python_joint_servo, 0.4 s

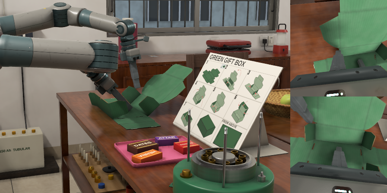R joints 86 15 -101 107 42 -84 98, 681 16 19, 66 1 -75, 2 -100 0, 0. L joints 104 24 -110 77 100 -69 53, 757 137 86, 19 -8 -98, 4 -99 9, 0. Torso joints 554. Camera 175 -1673 439, 32 93 -21, 95 -32 0
right.servo_j([1.508, 0.258, -1.755, 1.860, 0.724, -1.462, 1.706])
right.gripper.move(0.000)
left.servo_j([1.812, 0.425, -1.920, 1.340, 1.753, -1.200, 0.925])
left.gripper.move(0.000)
torso.move(0.554)

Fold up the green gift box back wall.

right.servo_j([1.491, 0.257, -1.762, 1.835, 0.733, -1.435, 1.692])
left.servo_j([1.890, 0.532, -2.015, 1.751, 1.459, -1.043, 1.321])
